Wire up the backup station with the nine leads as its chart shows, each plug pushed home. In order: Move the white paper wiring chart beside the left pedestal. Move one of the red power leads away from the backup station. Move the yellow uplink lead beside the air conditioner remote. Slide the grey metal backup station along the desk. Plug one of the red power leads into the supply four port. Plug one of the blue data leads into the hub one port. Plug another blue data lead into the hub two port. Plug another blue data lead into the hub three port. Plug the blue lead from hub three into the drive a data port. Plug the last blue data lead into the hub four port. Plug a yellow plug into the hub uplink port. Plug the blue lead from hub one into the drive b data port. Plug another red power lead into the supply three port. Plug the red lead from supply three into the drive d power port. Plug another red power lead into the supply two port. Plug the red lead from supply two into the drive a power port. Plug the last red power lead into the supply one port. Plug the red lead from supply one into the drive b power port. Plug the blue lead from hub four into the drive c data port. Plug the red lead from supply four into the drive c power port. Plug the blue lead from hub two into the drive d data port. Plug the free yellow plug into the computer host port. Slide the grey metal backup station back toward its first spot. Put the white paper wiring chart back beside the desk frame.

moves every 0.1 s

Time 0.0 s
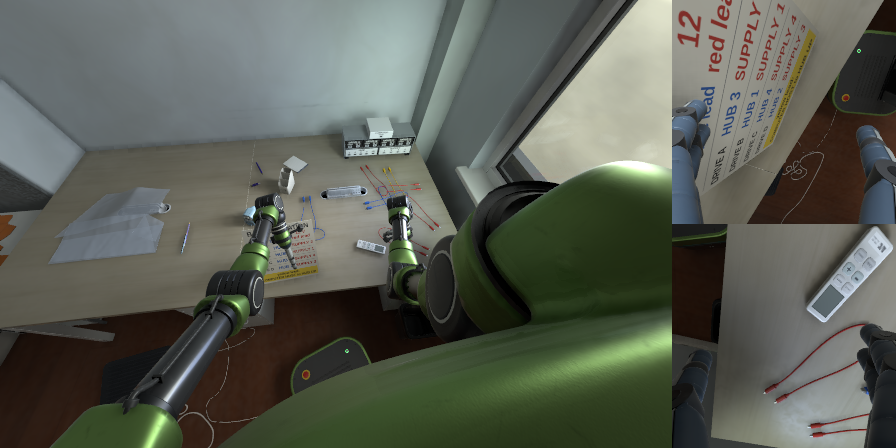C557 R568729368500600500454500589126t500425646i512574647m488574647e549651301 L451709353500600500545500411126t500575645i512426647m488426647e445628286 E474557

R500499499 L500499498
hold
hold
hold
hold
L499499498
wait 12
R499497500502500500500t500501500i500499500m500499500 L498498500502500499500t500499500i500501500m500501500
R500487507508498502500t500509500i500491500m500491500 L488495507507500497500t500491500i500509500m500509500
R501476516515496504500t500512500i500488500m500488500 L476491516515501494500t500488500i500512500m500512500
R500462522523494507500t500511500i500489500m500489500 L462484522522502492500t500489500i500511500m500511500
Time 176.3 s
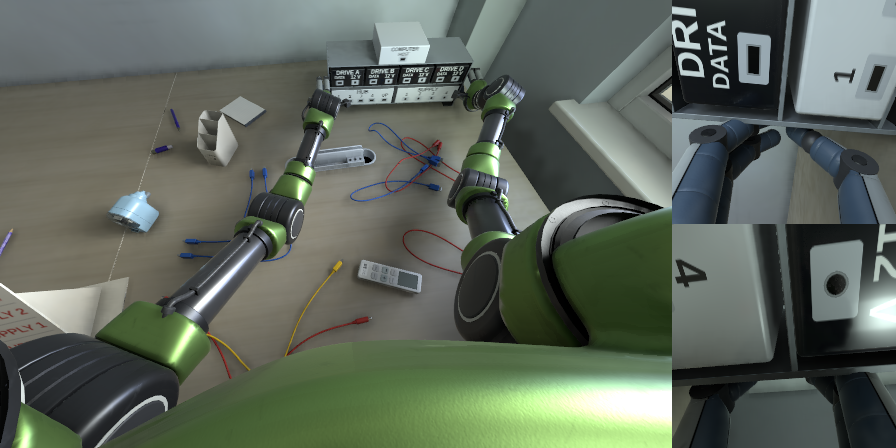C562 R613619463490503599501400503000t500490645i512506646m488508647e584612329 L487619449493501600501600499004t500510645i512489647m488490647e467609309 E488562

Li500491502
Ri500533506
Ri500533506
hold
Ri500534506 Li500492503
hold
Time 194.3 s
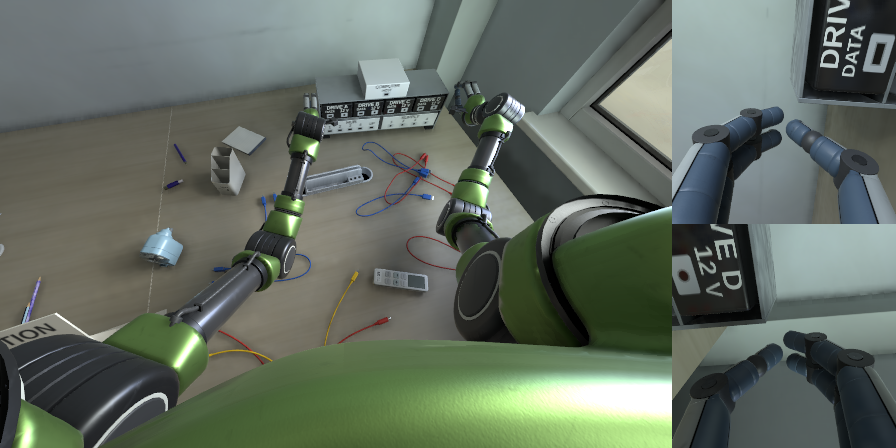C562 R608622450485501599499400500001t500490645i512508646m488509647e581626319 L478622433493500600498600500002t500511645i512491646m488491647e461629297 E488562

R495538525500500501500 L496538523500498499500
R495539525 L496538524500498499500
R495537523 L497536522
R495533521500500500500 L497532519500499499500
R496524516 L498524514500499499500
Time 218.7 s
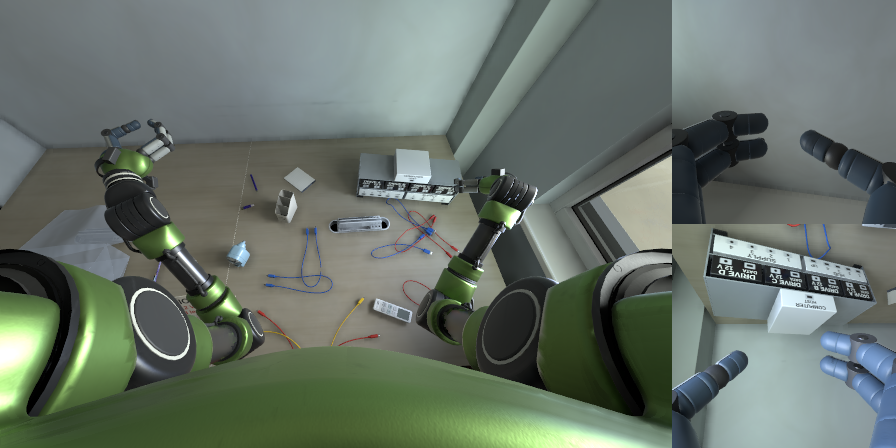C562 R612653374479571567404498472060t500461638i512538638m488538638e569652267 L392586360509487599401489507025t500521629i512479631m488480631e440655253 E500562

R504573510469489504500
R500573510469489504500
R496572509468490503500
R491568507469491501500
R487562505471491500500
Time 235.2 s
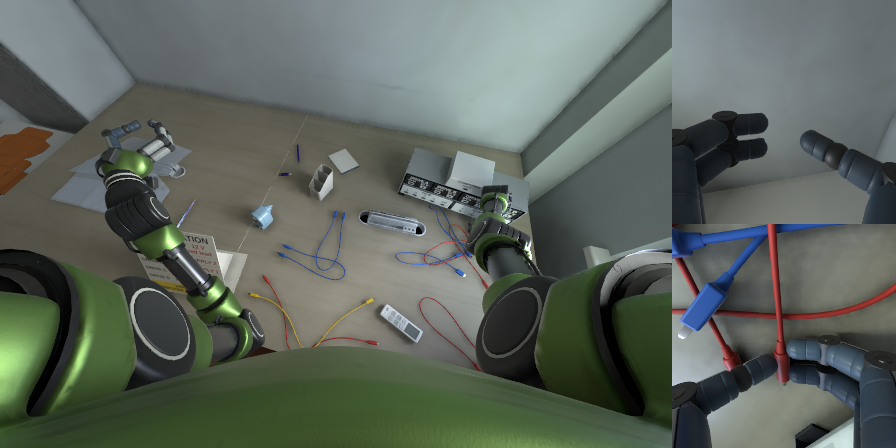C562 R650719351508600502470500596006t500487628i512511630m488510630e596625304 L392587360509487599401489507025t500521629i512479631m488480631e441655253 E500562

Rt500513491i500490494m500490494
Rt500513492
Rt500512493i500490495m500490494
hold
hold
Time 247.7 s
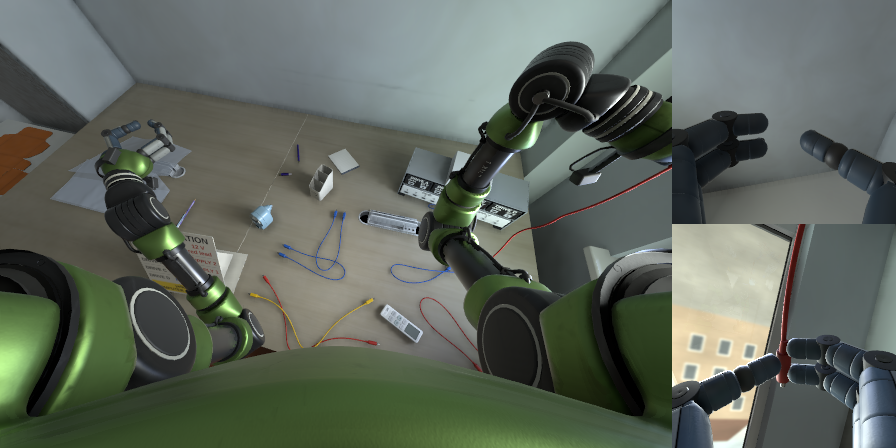C562 R624559309593537497490531595004t500489628i512511631m488510630e570628311 L392587360509487599401489507025t500521629i512479631m488480631e441655253 E500562

R531513465496515508500
R534513462494515508500
R535513460493514508500
R535512460493513508500
R534510461492512507500
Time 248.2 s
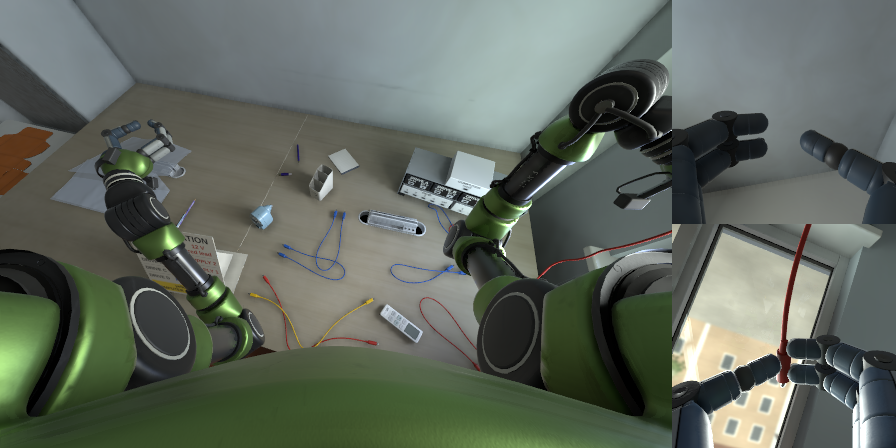C562 R639565292584547473507539592004t500489628i512511631m488510630e586630304 L392587360509487599401489508025t500521629i512479631m488480631e441655253 E500562

R532508463492512507500t500510494i500490495m500491495
R530506466493511506500t500512493i500489494m500490494
R525503471494510505500t500513492i500488493m500489493
R521501476495509504500t500510495i500491495m500491495
R518500479496509503500t500508495m500492495
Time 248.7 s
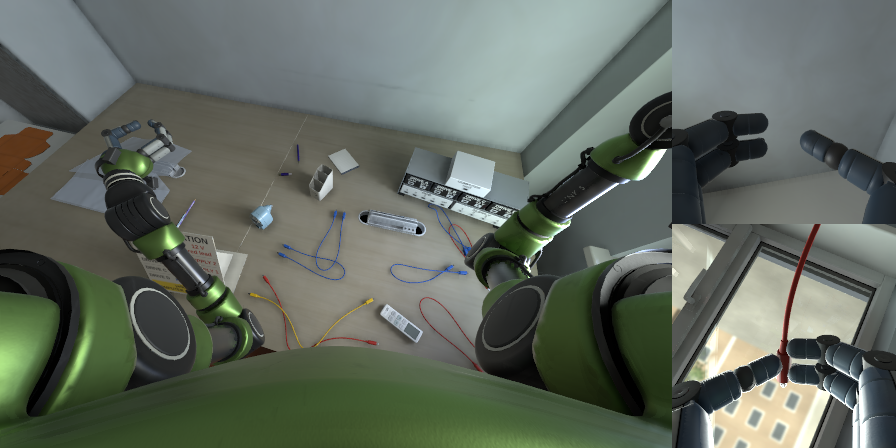C562 R653569276572550453519551584004t500490627i512511631m488510630e598631295 L392587360509487599401489507025t500521629i512479631m488480631e440655253 E500562

R517499481497508503500
R516499483497507503500
R514499485497506503500
R509499489498504502500
hold
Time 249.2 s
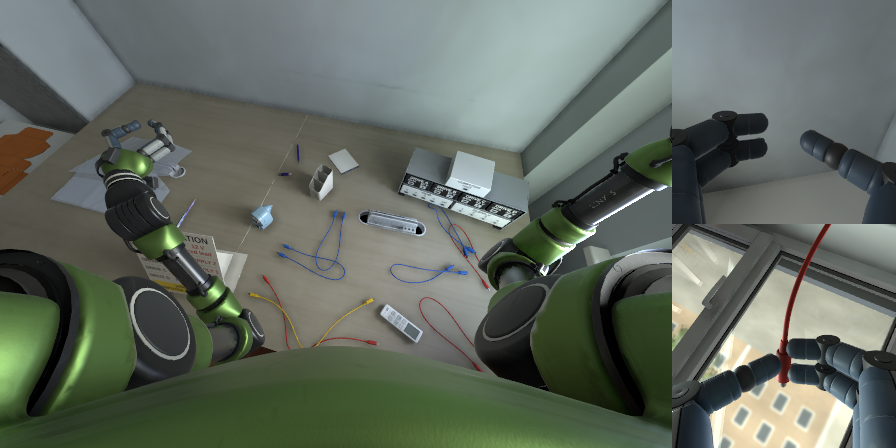C562 R660569269564551443525556579004t500489628i512511631m488510630e604629291 L392587360509487599401489507025t500521629i512479631m488480631e440655253 E500562

hold
hold
hold
hold
hold
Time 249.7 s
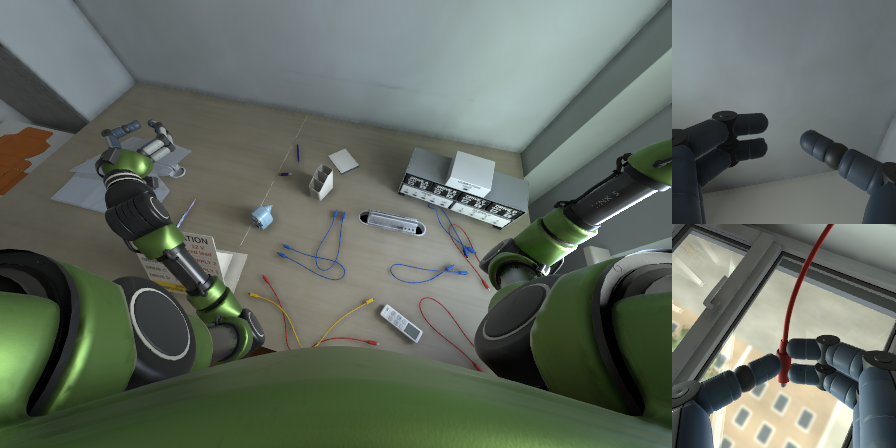C562 R660569269564551442526556578004t500489628i512511631m488510630e604629291 L392587360509487599401489507025t500521629i512479631m488480631e440655253 E500562

R498499499
hold
hold
hold
hold
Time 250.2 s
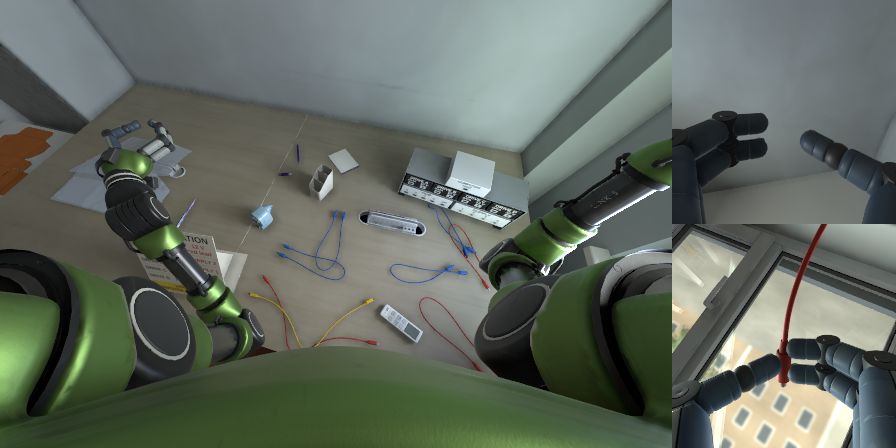C562 R660569269564551442526556578004t500489628i512511631m488510630e604629291 L392587360509487599401489507025t500521629i512479631m488480631e440655253 E500562

hold
hold
hold
B500500499
B499497489
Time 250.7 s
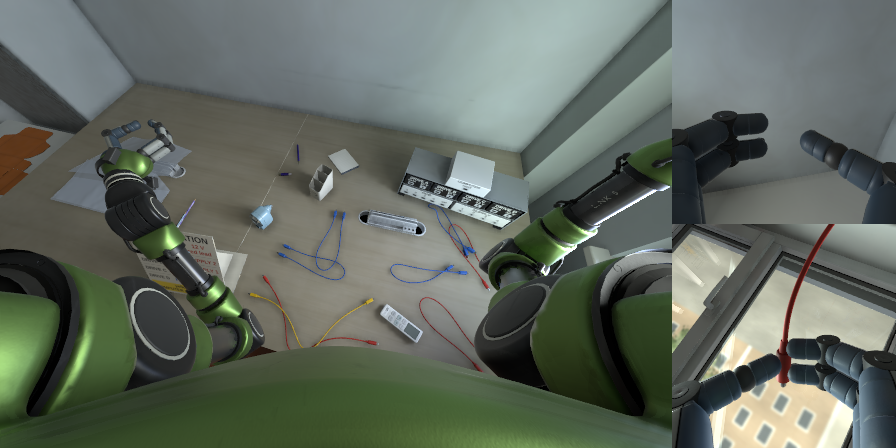C562 R660569269564551442526556578004t500489628i512511631m488510630e604629291 L392587360509487599401489507025t500521629i512479631m488480631e440655253 E500562

B498492472
B497488459
R504502497 B497487457
B497490467
B499495484
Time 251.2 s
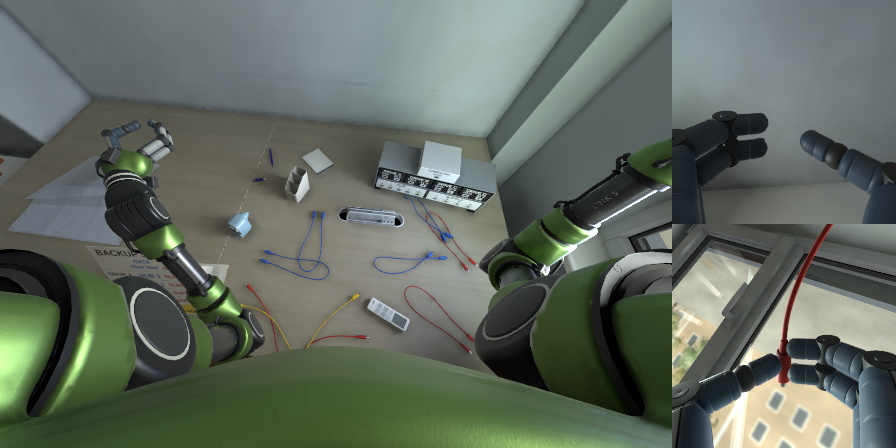C562 R660569269564551442526556579004t500489628i512511631m488510630e603629291 L392586360509487599401488507025t500521629i512479631m488480631e439655253 E500562

hold
hold
hold
hold
hold
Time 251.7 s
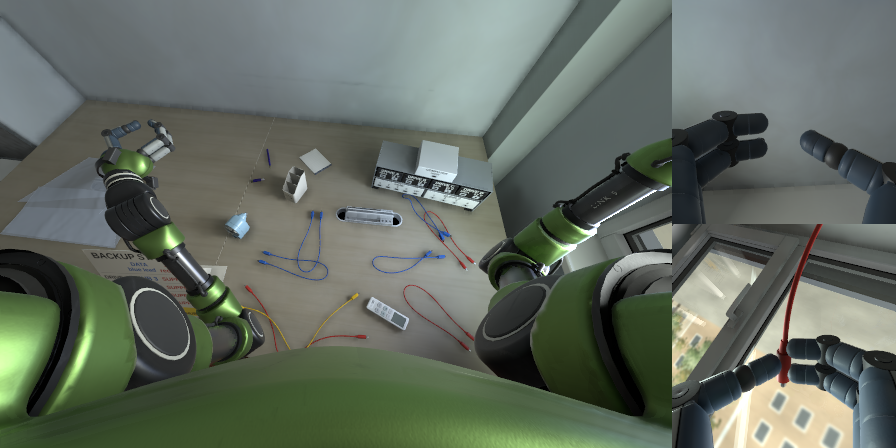C562 R660568269564551442526556578004t500489628i512511631m488510630e605629291 L392587360509487599401489507025t500521629i512479631m488480631e441655253 E500562

hold
hold
hold
hold
hold
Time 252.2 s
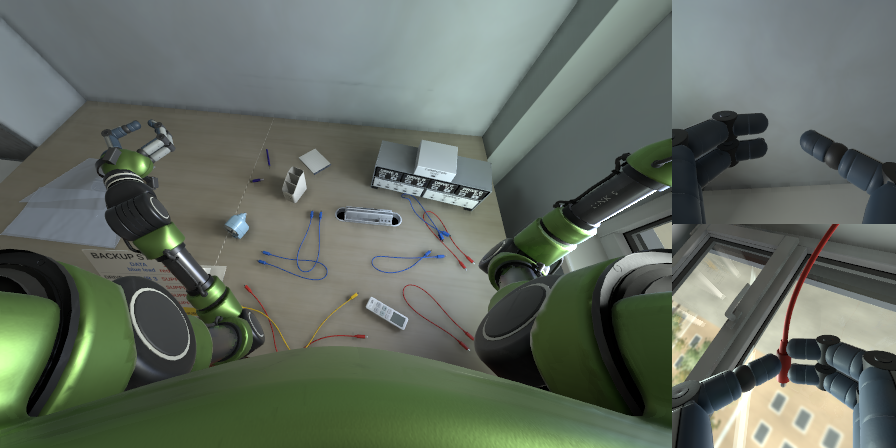C562 R660569269564551442526556578004t500489628i512511631m488510630e604629291 L392587360509487599401489507025t500521629i512479631m488480631e440655253 E500562

hold
hold
hold
hold
hold
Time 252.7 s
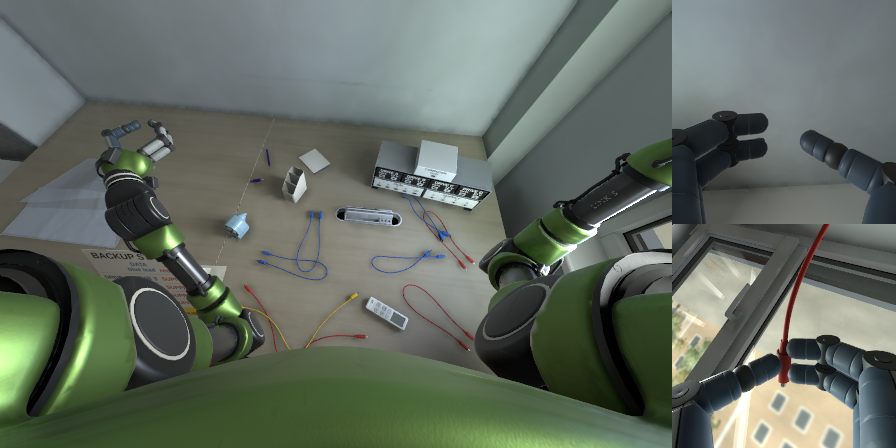C562 R660569269564551442526556578004t500489628i512511631m488510630e604629291 L392587360509487599401489507025t500521629i512479631m488480631e440655253 E500562

hold
hold
hold
hold
hold
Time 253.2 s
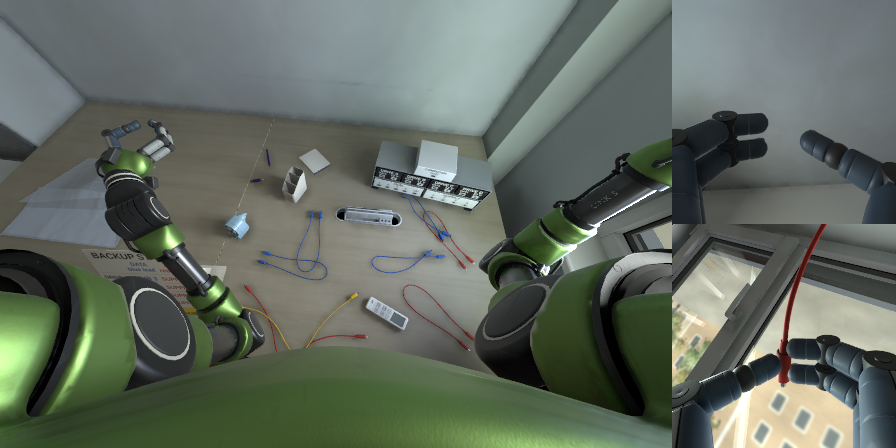C562 R660569269564551442526556578004t500489628i512511631m488510630e604629291 L392587360509487599401489507025t500521629i512479631m488480631e440655253 E500562

hold
hold
hold
hold
hold
